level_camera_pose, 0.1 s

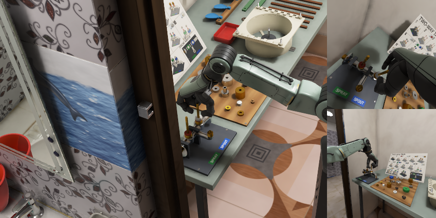R -17 1247 1286, 12 99 -8, -84 15 53, 16, tips 22 31 129, 23 81 131, 8 52 89, -13 48 79. Camera 1347, -7 68 73, 99 10 0
R496812571512599492416515553016t500500500i500500500m500500500r500500500

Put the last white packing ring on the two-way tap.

R496803572512599492416515553016r500500499
